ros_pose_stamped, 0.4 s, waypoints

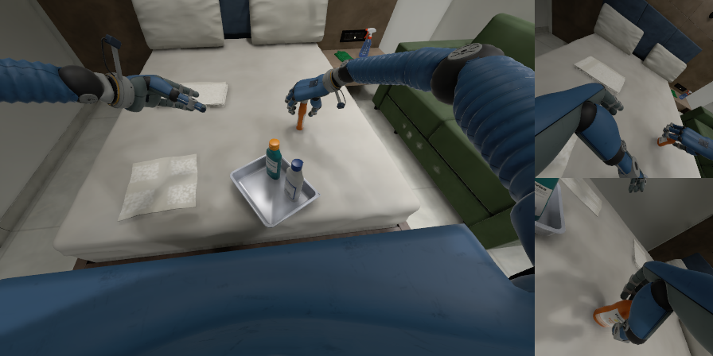R 952 -295 108, 37 -9 -93, 35 93 5, 67, tips 27 29 198, 37 121 200, 7 122 199, -21 122 194. L 766 172 320, 11 -85 -52, -90 -30 31, 154, tips 26 17 196, 37 -167 199, 7 -168 200, -22 -169 194. Camera 95 -8 734, 58 -7 -81, -12 -99 0
right_pose: {position: {x: 0.9515, y: -0.2948, z: 0.1081}, orientation: {x: 0.181, y: 0.965, z: -0.009, w: 0.192}}
right_gripper: {position: 0.0666}
right_thumb: {thumb_x: 0.0267, thumb_y: 0.0289, thumb_z: 0.1979}
right_index: {index_x: 0.0369, index_y: 0.1212, index_z: 0.1995}
right_middle: {middle_x: 0.0072, middle_y: 0.1216, middle_z: 0.1994}
right_ring: {ring_x: -0.0215, ring_y: 0.1217, ring_z: 0.1939}
left_pose: {position: {x: 0.7659, y: 0.1721, z: 0.3198}, orientation: {x: 0.748, y: -0.446, z: 0.303, w: 0.387}}
left_gripper: {position: 0.1536}
left_thumb: {thumb_x: 0.0264, thumb_y: 0.0173, thumb_z: 0.1964}
left_index: {index_x: 0.0371, index_y: -0.1670, index_z: 0.1985}
left_middle: {middle_x: 0.0070, middle_y: -0.1676, middle_z: 0.1996}
left_ring: {ring_x: -0.0221, ring_y: -0.1686, ring_z: 0.1937}

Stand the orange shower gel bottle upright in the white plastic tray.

right_pose: {position: {x: 0.9516, y: -0.2944, z: 0.1060}, orientation: {x: 0.181, y: 0.965, z: -0.009, w: 0.191}}
right_gripper: {position: 0.0542}
right_thumb: {thumb_x: 0.0267, thumb_y: 0.0351, thumb_z: 0.1979}
right_index: {index_x: 0.0369, index_y: 0.1141, index_z: 0.1995}
right_middle: {middle_x: 0.0072, middle_y: 0.1140, middle_z: 0.1994}
right_ring: {ring_x: -0.0221, ring_y: 0.1135, ring_z: 0.1939}
left_pose: {position: {x: 0.7658, y: 0.1720, z: 0.3198}, orientation: {x: 0.748, y: -0.446, z: 0.303, w: 0.387}}
